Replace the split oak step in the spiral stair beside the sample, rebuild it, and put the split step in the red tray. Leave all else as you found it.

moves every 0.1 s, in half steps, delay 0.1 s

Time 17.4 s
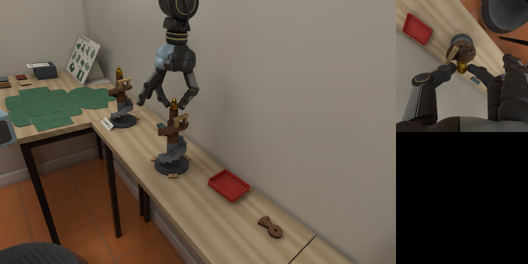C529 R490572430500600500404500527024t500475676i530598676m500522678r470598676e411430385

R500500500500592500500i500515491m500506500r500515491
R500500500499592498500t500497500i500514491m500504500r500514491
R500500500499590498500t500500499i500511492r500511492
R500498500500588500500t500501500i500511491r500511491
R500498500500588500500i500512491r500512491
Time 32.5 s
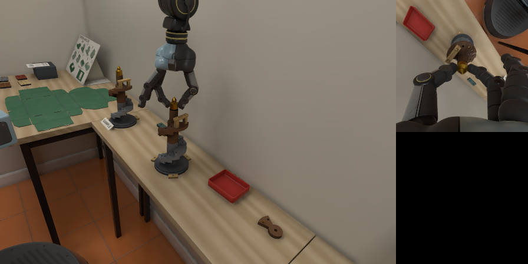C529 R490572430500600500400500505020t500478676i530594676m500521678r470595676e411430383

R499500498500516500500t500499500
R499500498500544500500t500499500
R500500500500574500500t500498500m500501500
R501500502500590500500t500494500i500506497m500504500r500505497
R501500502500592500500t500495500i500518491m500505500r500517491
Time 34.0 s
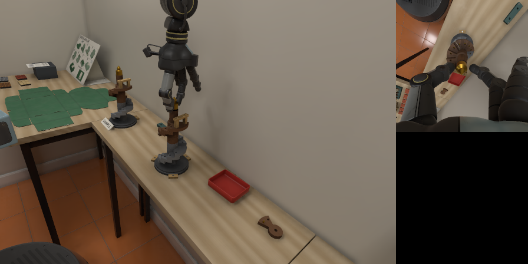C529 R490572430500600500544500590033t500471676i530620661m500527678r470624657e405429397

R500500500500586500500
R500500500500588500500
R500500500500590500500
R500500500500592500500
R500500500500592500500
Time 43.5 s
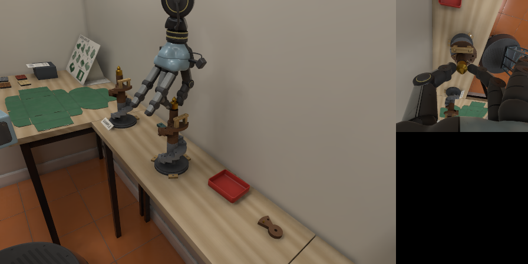C529 R490571430500600500434500425023t500476677i530621660m500522678r470625657e395435426

R500500500500496500500t500509497i500501499m500492497r500497502
R500500500502484499500t500512496i500496503m500487495r500493506
R500500500502466499500t500512496i500493506m500486495r500492507
R499500498500438500500i500492506m500485494r500492506
R499498498500414500500i500494504r500492506
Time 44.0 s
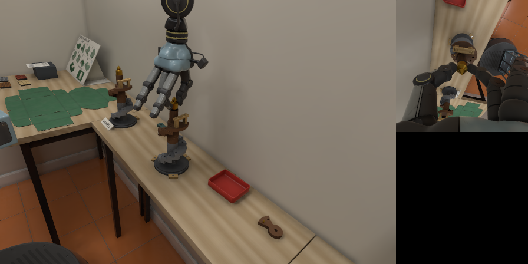C529 R490571430500600500445500417021t500477676i530616665m500521678r470620661e396434424

R500498500500406500500i500495503m500486495r500492506
R500498500500408500500i500494504r500492505
R500498500500410500500i500493504r500492505
R500498500502410499500
R502498499502408499500r500494504
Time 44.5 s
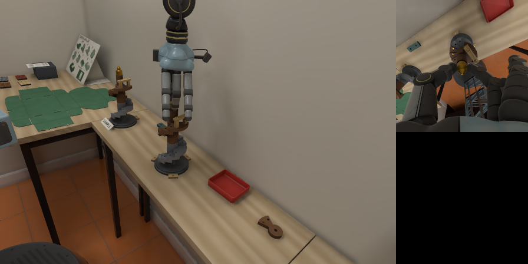C529 R490571430500600499525499403020t500477676i530606671m500521678r470607671e398432416

R502498499500408500500i500496502r500494503
R502498499500410500500i500495502
R502498499500410500500
R502498499500410500500i500496502r500497501
R500498500500410500500i500496502r500496502
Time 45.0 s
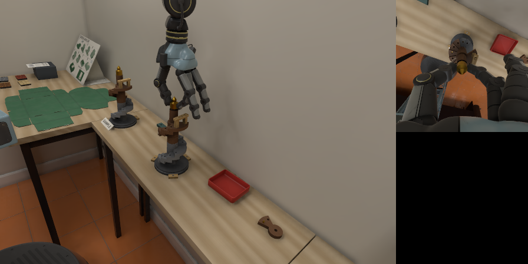C529 R490571430500600500590500456020t500477676i530598675m500521678r470599674e401430409

R502498499500410500500
R502498499500408500500
R502498499500408500500
R502498499500410500500
R503498501500410500500
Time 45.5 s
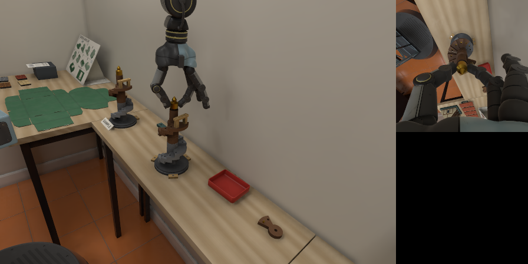C529 R490571430501600500592500539020t500477676i530595676m500521678r470596676e403429402

R503498501500410500500
R503498501498410501500
R502498499498408501500
R502498499500408500500
R502498499500410500500
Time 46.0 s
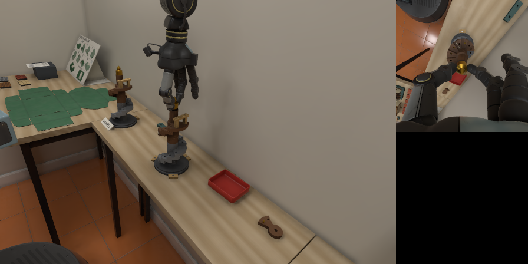C529 R490571430500600499530500595020t500477676i530595676m500521678r470595676e405429397

R502498499498410501500
R500498500498410501500
R502498499500410500500
R502498499500408500500
R502498499498410501500
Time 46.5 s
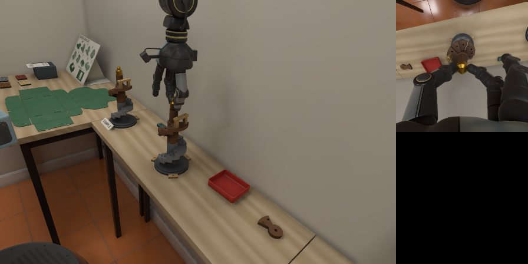C529 R490571430501600500448500585020t500478676i530595676m500521678r470595676e407429391

R499498498498412501500
R499498498500416500500
R499498498500424500500
R500498500498442501500m500484494r500499500
R500498500498472501500
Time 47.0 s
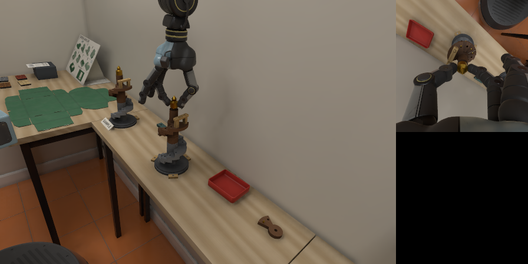C529 R490571430501600500402501522020t500478676i530595676m500521678r470595676e409429385

R500498500500492500500
hold
R499500498
R499496498
R499482498
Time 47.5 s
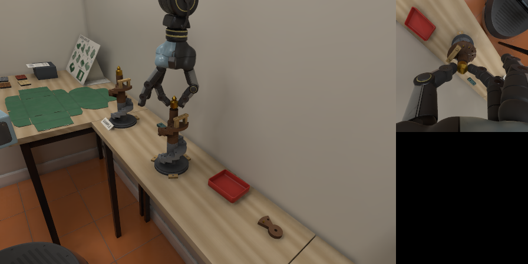C529 R490570430501600500400501508020t500478676i530595676m500521678r470594676e409430385

R494474501500506500500
R478476510500514500500
R462486518500524500500
R447498524500530500500
R436512526499534503500
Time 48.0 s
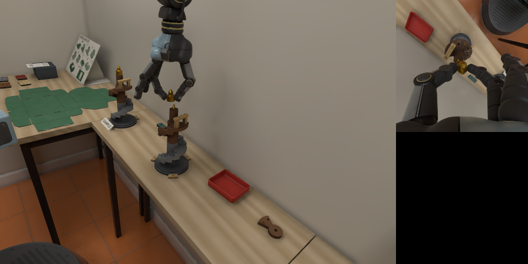C529 R486566432501600500402501518020t500478676i530595676m500521678r470594676e404427385

R436524528499536503500
R439532526500536500500
R444538523500536500500
R448544522501534502500
R454552520499534503500
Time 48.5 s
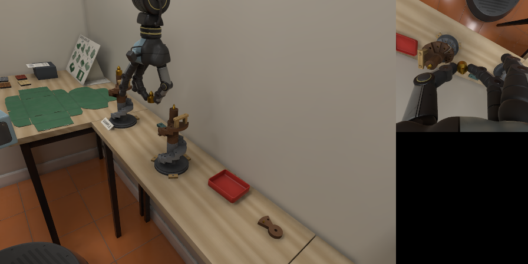C529 R469573439500600499413500550020t500478676i530595676m500521678r470594676e398425390

R459556518499536503500
R466560516500536500500
R470564512500536500500
R476566511501534502500
R480568509501534502500
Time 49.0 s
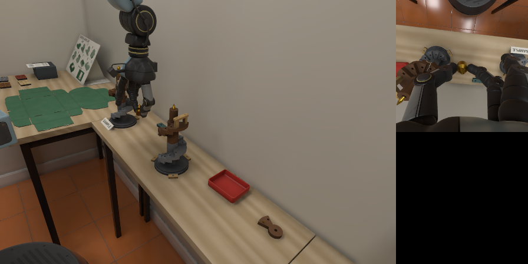C529 R459588443498600499435500576020t500478676i530595676m500521678r470594676e403429398

R483570507500536500500
R487570505502536499500
R491570505502534499500
R495570503500534500500
R495572503500536500500
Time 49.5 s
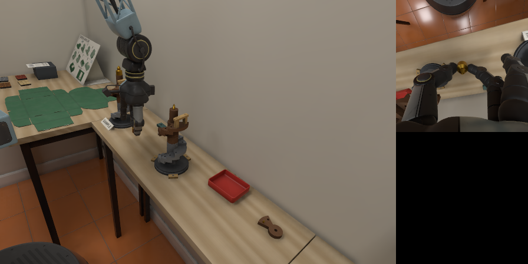C529 R455608445498600500464499593020t500478676i530595676m500521678r470594676e413436409

R496568502502530499500
R500556500502516499500
R500544500
R500530500
R500516500500498500500
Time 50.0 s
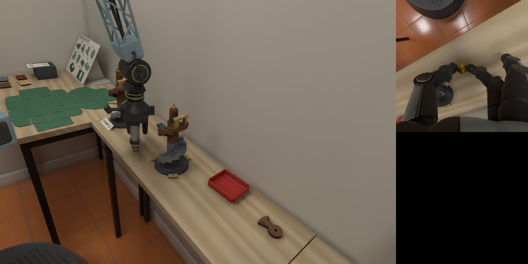C529 R454624445497600500484499599020t500478676i530595676m500521678r470594676e424446419

R500504500
hold
hold
R499502498
R500506500
R500510500
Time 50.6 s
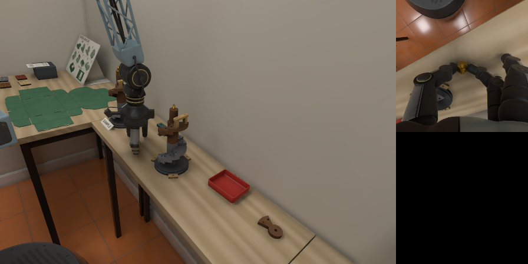C529 R454627445497600500483499599020t500478676i530595676m500521678r470594676e425448420

R500510500
R500500500
hold
hold
hold
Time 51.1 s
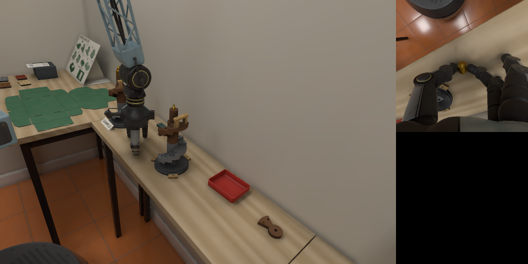C529 R454628445497600500483500599020t500478676i530595676m500522678r470594676e426449420

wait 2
R500498500t500508498m500485494
Rt500503499m500493498
Rt500500499m500500501
Rt500500499m500501500
R500498500t500500499m500501500
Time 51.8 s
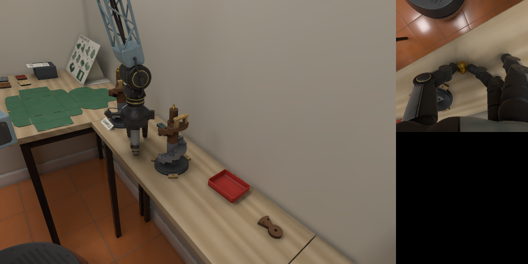C529 R454628445497600500483499599022t500477676i530595676m500522678r470594676e426449420

R500494500t500499500m500501499
R500484500t500498500m500501499
R499468498t500493500i500505497m500505499r500506497
R499446498t500493500i500517491m500505500r500516491
R500426500500502500500t500497500i500520488m500501500r500520489
